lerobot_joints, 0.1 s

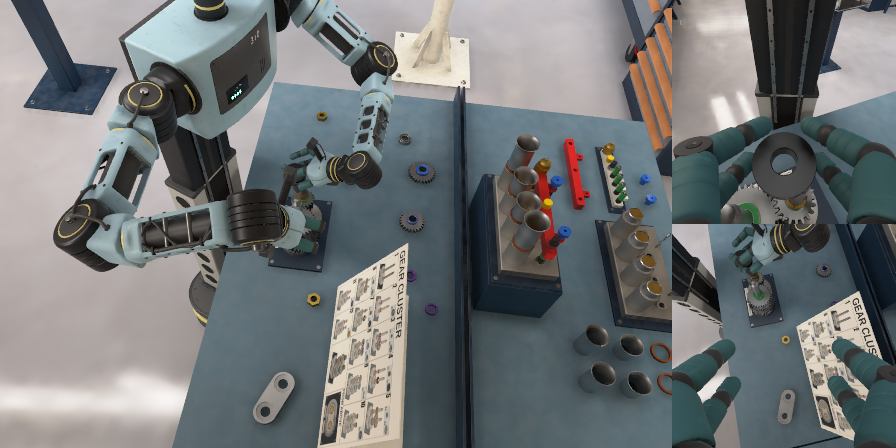R joints 81 72 -56 98 121 -106 26, 420 -290 1356, -10 50 -86, 98 19 0, 79, tips 19 -48 131, 19 48 131, -19 48 131, -19 -48 131. L joints 57 14 -84 85 116 -103 -14, 234 -8 1116, -87 -1 -49, -2 100 1, 22, tips 18 21 129, 19 -17 128, -19 -32 131, -19 32 131. Torso joints 926. Base. Camera 712 -687 2113, -25 49 -83, 87 50 3
{"right_j1.pos": 81.1, "right_j2.pos": 71.7, "right_j3.pos": -55.5, "right_j4.pos": 97.6, "right_j5.pos": 121.2, "right_j6.pos": -105.6, "right_j7.pos": 25.6, "right_grip.pos": 71, "right_thumb_x.pos": 18.6, "right_thumb_y.pos": -48.0, "right_thumb_z.pos": 131.0, "right_index_x.pos": 18.6, "right_index_y.pos": 47.6, "right_index_z.pos": 131.1, "right_middle_x.pos": -18.6, "right_middle_y.pos": 47.8, "right_middle_z.pos": 131.2, "right_ring_x.pos": -18.6, "right_ring_y.pos": -47.7, "right_ring_z.pos": 131.3, "left_j1.pos": 57.2, "left_j2.pos": 13.5, "left_j3.pos": -84.3, "left_j4.pos": 84.6, "left_j5.pos": 116.2, "left_j6.pos": -103.0, "left_j7.pos": -13.6, "left_grip.pos": 20, "left_thumb_x.pos": 18.4, "left_thumb_y.pos": 21.0, "left_thumb_z.pos": 128.6, "left_index_x.pos": 18.6, "left_index_y.pos": -17.3, "left_index_z.pos": 127.7, "left_middle_x.pos": -18.6, "left_middle_y.pos": -32.1, "left_middle_z.pos": 130.9, "left_ring_x.pos": -18.6, "left_ring_y.pos": 32.3, "left_ring_z.pos": 131.1, "t1.pos": 926.1, "forward.pos": 0.0, "left.pos": 0.0, "turn_left.pos": 0.0}

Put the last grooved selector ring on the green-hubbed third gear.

{"right_j1.pos": 81.1, "right_j2.pos": 71.7, "right_j3.pos": -55.5, "right_j4.pos": 97.7, "right_j5.pos": 121.3, "right_j6.pos": -105.5, "right_j7.pos": 25.7, "right_grip.pos": 71, "right_thumb_x.pos": 18.6, "right_thumb_y.pos": -48.1, "right_thumb_z.pos": 131.0, "right_index_x.pos": 18.6, "right_index_y.pos": 47.9, "right_index_z.pos": 131.0, "right_middle_x.pos": -18.6, "right_middle_y.pos": 48.2, "right_middle_z.pos": 131.2, "right_ring_x.pos": -18.6, "right_ring_y.pos": -47.9, "right_ring_z.pos": 131.3, "left_j1.pos": 58.4, "left_j2.pos": 5.6, "left_j3.pos": -82.2, "left_j4.pos": 71.3, "left_j5.pos": 116.2, "left_j6.pos": -102.1, "left_j7.pos": -14.4, "left_grip.pos": 20, "left_thumb_x.pos": 18.4, "left_thumb_y.pos": 20.6, "left_thumb_z.pos": 129.0, "left_index_x.pos": 18.6, "left_index_y.pos": -17.3, "left_index_z.pos": 127.7, "left_middle_x.pos": -18.6, "left_middle_y.pos": -15.9, "left_middle_z.pos": 127.3, "left_ring_x.pos": -18.6, "left_ring_y.pos": 15.8, "left_ring_z.pos": 127.6, "t1.pos": 926.2, "forward.pos": -0.1, "left.pos": 0.0, "turn_left.pos": 0.0}
